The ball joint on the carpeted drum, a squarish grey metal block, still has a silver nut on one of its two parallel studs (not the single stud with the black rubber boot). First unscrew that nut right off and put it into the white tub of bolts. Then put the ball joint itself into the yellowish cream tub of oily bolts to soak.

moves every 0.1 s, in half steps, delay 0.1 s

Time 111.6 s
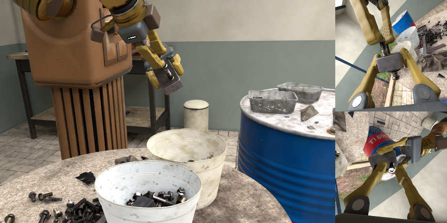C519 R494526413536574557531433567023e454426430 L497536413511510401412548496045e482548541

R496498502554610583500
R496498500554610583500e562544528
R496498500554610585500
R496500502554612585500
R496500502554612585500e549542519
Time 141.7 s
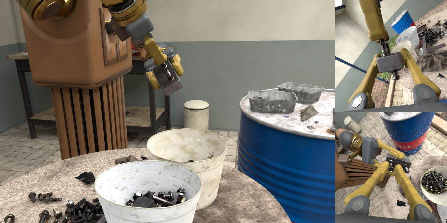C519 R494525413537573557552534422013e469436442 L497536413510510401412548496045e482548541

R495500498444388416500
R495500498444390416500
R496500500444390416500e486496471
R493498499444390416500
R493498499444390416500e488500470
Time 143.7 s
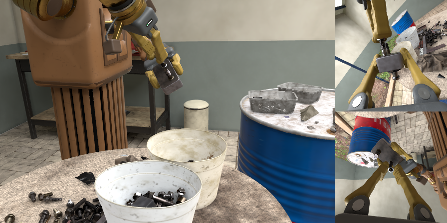C519 R494524412537574557430482569013e442423421 L497535412511510401412548496045e482548540

R496502502533572555510
R497502504549602578500
R498500505554610583500e584534540
R496498502554610585500
R496498502554610583500
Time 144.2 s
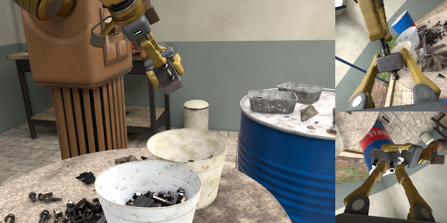C519 R494525412537574557511436576023e453425429 L497536413510510401412548496045e482548541

R496498502554610585500e568542529
R496498502554610585500
R495498503556610584500e561546526
R496498502554610583500
R496500502554612583500
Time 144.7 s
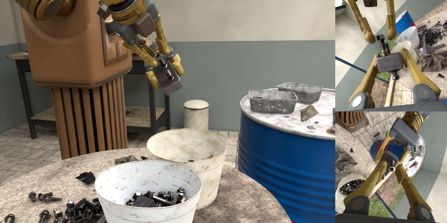C519 R494525413536574557583447516023e462430436 L497536413511510401412548496045e482548541

R496500502554610583500e549544519
R495498503556610584500
R494498501556610584500
R496498500554610585500e540542514
R496498500554610585500
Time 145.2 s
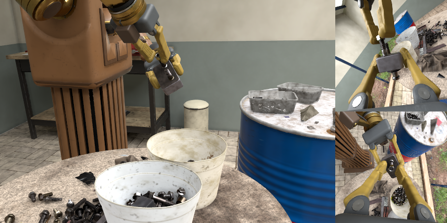C519 R494525413537574557576512436023e468435441 L498536413511510401412548496045e482548541

R496500502554610585500e538542515
R496498502554612583500
R495500503554612585500e535542512
R494498501554610585500
R495498503554610585500
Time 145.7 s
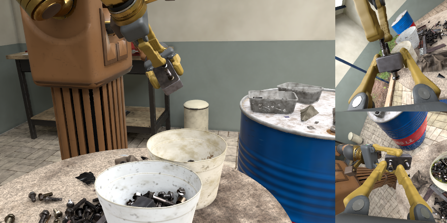C519 R494525413537574557487565425023e473440444 L497536413510510401412548496045e482548541

R496498500554610583500e526536507
R496498502554610583500e514520497
R496498500552604579486
R496498502537576558500
hold
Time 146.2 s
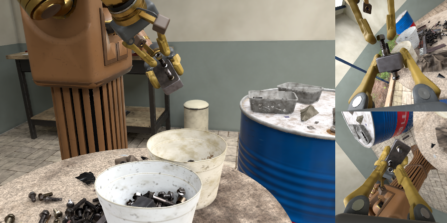C519 R494525413537574557413549492013e474442445 L497536413511510401412548496045e482548541

hold
R494498501501502502500
R494498501500500500495
hold
hold
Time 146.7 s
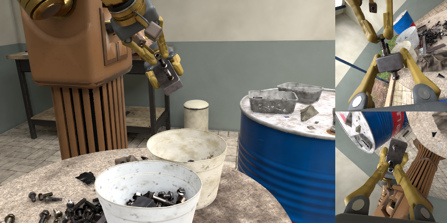C519 R494525413537574557412547496013e475442445 L497536413510510401412548496045e482548541

hold
R496498500482464473500
R496498500465428446500
R496498500450400424500e493498481
R494498501446392417500
R494498501446390415500e493498481
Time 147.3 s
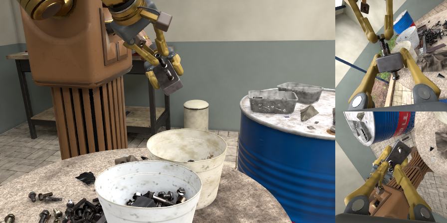C519 R494525413537574557439565454013e472439444 L497536413511510401412548496045e482548541

R494498501446390415500
R494498501444390416500
R494498501444390416500e490498476
R494498501444388416500
R494500501446388415500
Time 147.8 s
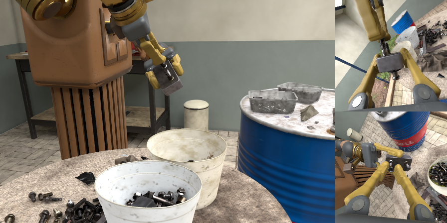C519 R494525413537574557534546418013e467434440 L497536413510510401412548496045e482548541

R496500500446388415500e488498470
R495500498446390415500
R495498498444390416500
R493498499444390416500e482498467
R493498499444390416500
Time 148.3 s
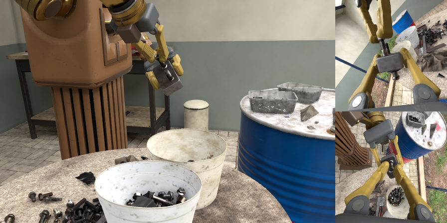C519 R494525413537574557593477470013e459429434 L498536413511511401412548496045e482548541

R493498499446390415500e482500462
R496498500446390415500
R495498498446390415500
R495498498444390416500e472504456
R495498498443390414500
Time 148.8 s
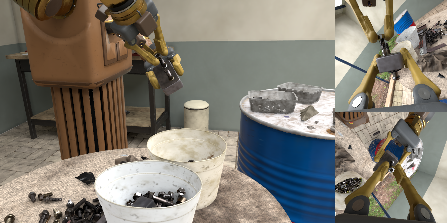C519 R494525413537573557551433554013e450425426 L498536413511511401412548496045e482548541

R495498498443390414500e470510452
R495496498446390415500
R492496497446390415500
R492494497448396421500e468518447
R495496498463426442500
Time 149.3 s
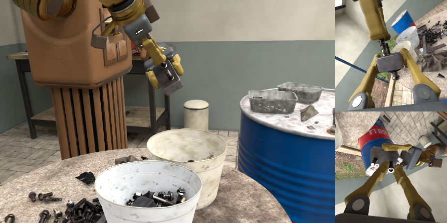C519 R493524412537574557454461580013e436424416 L498536413511510401412548496045e482548541

R496496500479460470500
hold
hold
hold
hold
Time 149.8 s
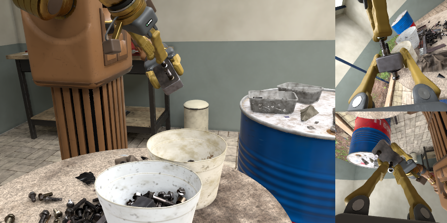C519 R493524412536574557430482569013e434424415 L497536413510510401412548496045e482548541

hold
R488482490
R480468476501504502500
R475462457505526511500
R475470443512554525500e529502515
R482490440518580538500e550508520
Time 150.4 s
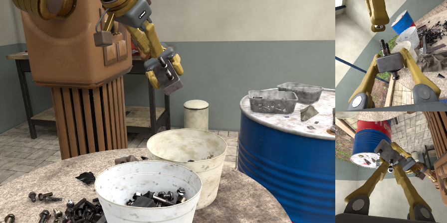C519 R490519405540575553446473579013e431421416 L497536413510510401412548496045e482548541

R487506442524594546500e569514522
R492520446525600548500e580520523
R493524448524604550500
R493524448525606548500
R493524448526606545500
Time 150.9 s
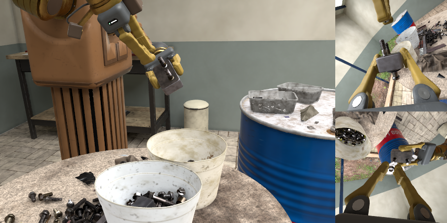C519 R489523394545581537516452586013e441422423 L497536413511510401412548496045e482548541

R493524448528608540500e583540520
R492524446528608535500e582544518
R494524445528610531500e579546515
R494524447528612526500e572546512
R493524448528614522500e567546510
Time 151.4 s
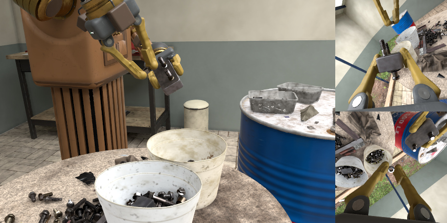C519 R489528383545587519580451534013e453427427 L498536413511510401412548496045e482548541

R493524448527614518500e562546508
R493522448527614514500e557546508
R493522448525616510500e554548507
R491522449526616503500e554548505
R491522449526616499500e550550502
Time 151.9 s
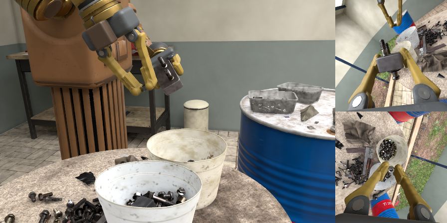C519 R489534371544590499579461452013e461432429 L497536413511510401412548496045e482548541

R490522447526616494500
R492522446526614490500
R492522446524614486500e533544491
R491524449524614482500e533544491
R491522449523614478500e531544490
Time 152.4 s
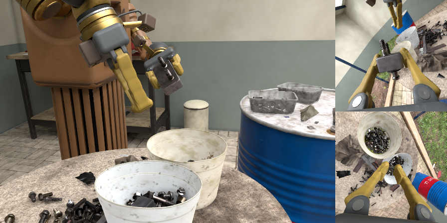C519 R488539360542589481512473404013e465438427 L497536413511510401412548496045e482548541

R491524449521614474500e527542487
R490526447517614472500e523542484
R491536449517612472500e524548480
R493552450516602474500e525560470
R498568454514586478500e526572461
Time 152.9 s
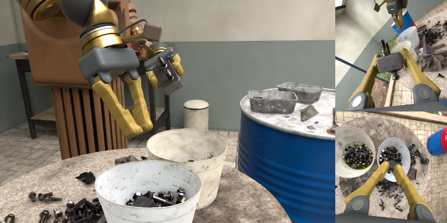C519 R487546348535586462434493425013e467444423 L497536413511510401412548496045e482548541

R503580461509556487500e526582458
R506586471505530493500e527590460
R506580481
R506568488
R503544496
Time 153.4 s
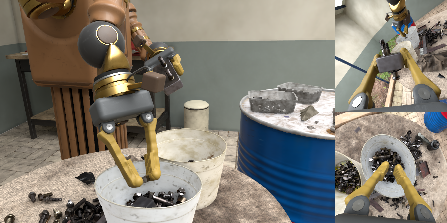C519 R490564340529586458417501444013e471458416 L498536413511510401412548496045e482548541

hold
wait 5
R495500507
hold
hold
hold
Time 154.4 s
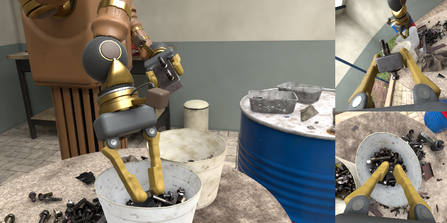C519 R490565340529586457417500444013e472461415 L497536413510510401412548496045e482548541

hold
R493506508
R493510508
R493514508
R495516507
R495516507
R495516507
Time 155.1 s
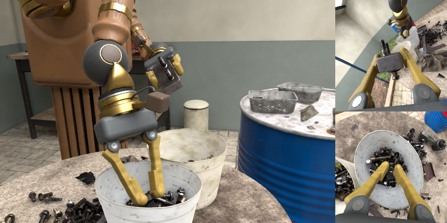C519 R490567340529586457417500444013e473463415 L497536413510510401412548496045e482548541

R492514506
R492516506
R492516506
R495516507
R495500507 L497496504500500500500
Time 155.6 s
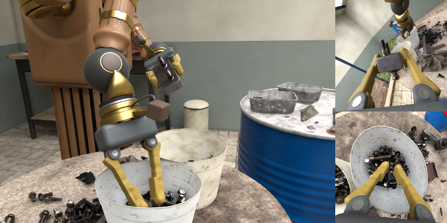C519 R490570340529585457417500444013e473465415 L497536413510510401412548496045e482548541

hold
hold
hold
hold
hold
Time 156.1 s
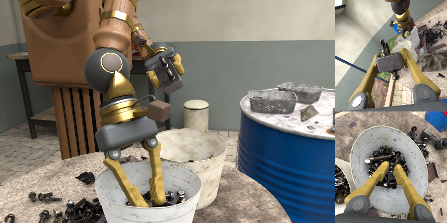C519 R490569340529586457417500444013e473464414 L498536413511510401412547495045e483548541

R493500508500500500514 L492498502
R493500508500500500513
hold
hold
hold
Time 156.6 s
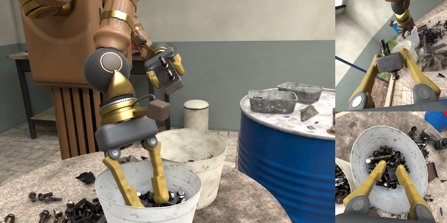C519 R490569340529585457417500444026e473464415 L498536413511510401412547495045e482548541

hold
hold
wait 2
R495498507
R490482512 L492496502500500496500
R486460518 L492496502500500491500
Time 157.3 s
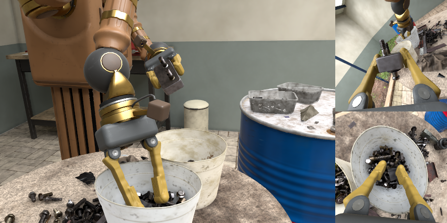C519 R490569340529585457417500444026e473464415 L498536413511510401412548495045e482548541

R481434525 L492496502502502486500
R477416531502498499500e484434521 L493496503502504481500
R478406542504492503500e478422528 L495496503501504475500
R481404553505482506540e474420533 L495496503502504472500
R493408572511464513540e473424540 L493498503503504470500
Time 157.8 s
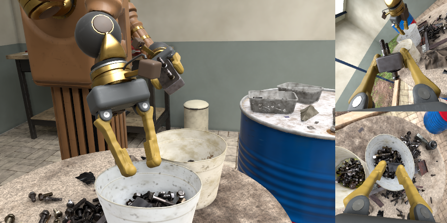C519 R488552346530586459419500441026e469447421 L498536413511510401420560497045e485546541

R501416589518446518540e483438548 L493496503503502470500
R508424603522432523532e499460558 L493496503503502470500
R510430613524424526500 L494496501503504470500
R509432616525420528500 L495498503503504470500
R507434616526420530500 L495498503504504471500
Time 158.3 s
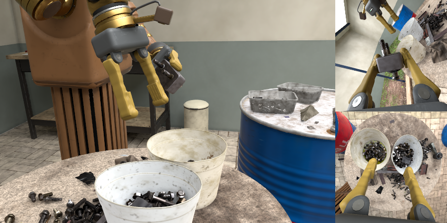C519 R490535367530594485455500411068e463433433 L498536413511510401435576500045e488544542

R507436616526420532500 L493498503502504472500
R507440615526420532500 L492496502504502476500
R508448614526420530500 L494496501501502479500
R508460614527420529500e532522538 L495496503502502486500
R508476612527420529500e538532533
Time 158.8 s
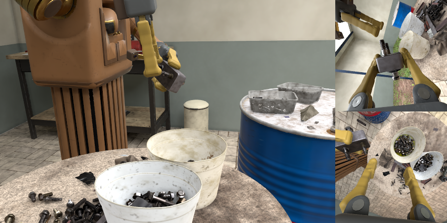C519 R493524390509599514510513401068e464429446 L498536413511510401448585503045e490542542

R508488607525422528500
R506498590522434523500
R504500567517450516500
R499500540512472510500
hold
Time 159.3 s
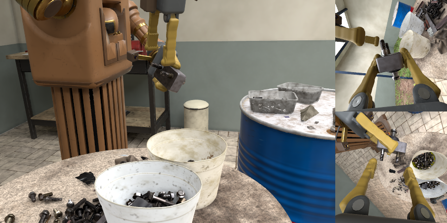C519 R494523407484595525547530417068e468432453 L498536413511510401449586503045e491542542

hold
hold
hold
R495512507
R492528511
R490540516500502500500
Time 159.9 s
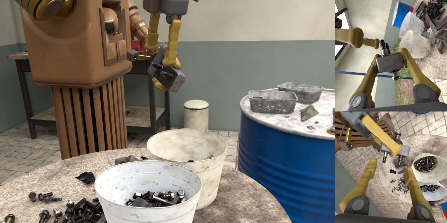C519 R494524408483595526548531418068e468432453 L498536413511510401449586503045e491542542

R490544516 L494498501
R490542516
R491538513
R491532513
R492528511
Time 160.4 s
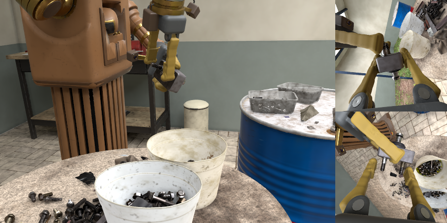C519 R493533411483595527547531418068e471435453 L498536413511510401449586503045e491542542

R493518508
hold
hold
R496498502498500501470
hold
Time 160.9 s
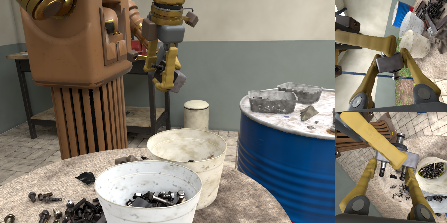C519 R493536412483595526547531417068e471436453 L498536413511511401449586504045e491542542

hold
hold
hold
hold
hold
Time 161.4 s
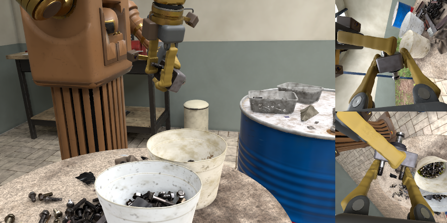C519 R493536412483595526547531417050e472436453 L498536413511510401449586503045e491542543

hold
L493498499499500498527
hold
hold
R496494502501500497500
R498494501 L495502503
